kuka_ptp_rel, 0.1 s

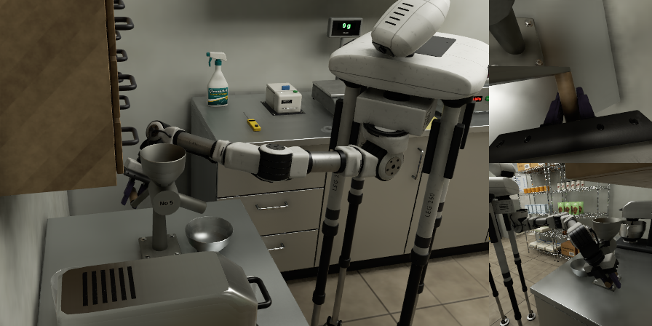R joints 32 97 94 60 113 83 37, 659 -612 92, 51 -13 -85, 62 -62 47, 24. Torso joints 606. Camera 1674 294 884, -80 -42 -44, -48 87 5

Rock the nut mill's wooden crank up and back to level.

PTP_REL {A1 0.66, A2 0.85, A3 -0.34, A4 -1.67, A5 -0.13, A6 -0.22, A7 1.00}
GRIP(0.0)
